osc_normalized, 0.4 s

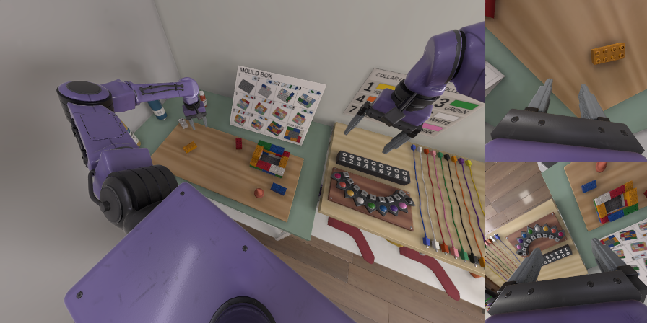R 538 -56 355, 0 0 -100, 0 100 0, 94. L 428 574 87, 0 -1 -100, -83 56 0, 52. Base. Head 38 59. Camera 103 42 703, 40 31 -86, 61 -79 0

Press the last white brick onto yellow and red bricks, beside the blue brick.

[0.000, 0.000, 0.000, 0.000, 0.000, 0.000, -1.00, -0.091, 0.524, -0.086, -0.010, -0.005, 0.272, -0.10, 0.000, 0.000, 0.000, 0.000, 0.000]
